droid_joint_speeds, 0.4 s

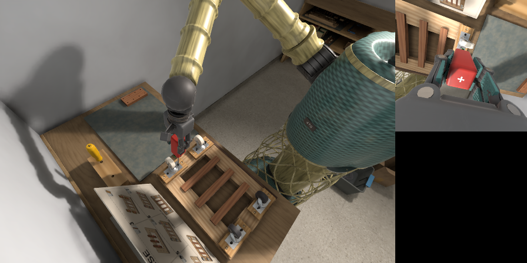R joints 128 27 52 103 -60 -68 32, 729 -72 1098, 1 0 -100, 44 -90 1, 42. Torso joints 667. Base. Camera 821 259 1652, -25 -52 -81, -94 33 8

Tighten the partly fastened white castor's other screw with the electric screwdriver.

[-0.01, 0.00, -0.01, 0.00, -0.01, 0.01, 0.00, 0.99, 0.000, 0.000, 0.000, 0.000]
